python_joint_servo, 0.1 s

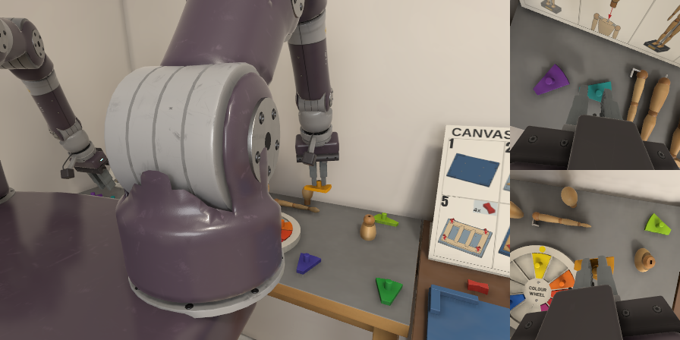R joints 0 40 13 88 0 15 -12, 600 -187 133, 40 0 -91, 18 -98 8, 12. L joints 36 44 33 63 44 22 -73, 546 469 66, 46 1 -89, 2 -100 0, 22. Torso joints 696. Base. Camera -139 -314 383, 89 36 -29, 37 -93 -2
right.servo_j([-0.001, 0.701, 0.229, 1.533, 0.003, 0.261, -0.202])
right.gripper.move(0.012)
left.servo_j([0.627, 0.776, 0.574, 1.106, 0.762, 0.384, -1.274])
left.gripper.move(0.022)
torso.move(0.696)
base.move(0.000, 0.000, 0.000)

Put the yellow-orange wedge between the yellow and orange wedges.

right.servo_j([-0.021, 0.701, 0.245, 1.519, 0.222, 0.270, -0.548])
right.gripper.move(0.000)
